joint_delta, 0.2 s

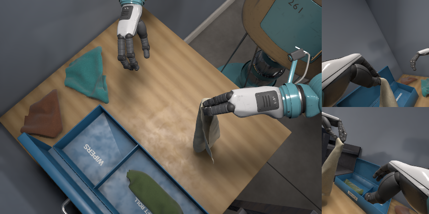R joints 21 40 3 111 76 -57 3, 514 -244 1124, 27 61 -74, 85 21 48, 50, tips 15 14 124, 21 80 125, 4 80 125. L joints 77 32 -63 116 36 -53 62, 522 -20 1237, 35 -54 -77, -75 34 -57, 0, tips 14 -36 126, 18 -48 125, 4 -48 126. Torso joints 388. Base. Camera 716 22 1773, -21 -20 -96, -70 72 1

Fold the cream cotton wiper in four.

R503485498452561484491501t500499500i500500500m500501500 L506492501495502496500501t503477492i501513495m501505497 B500500500
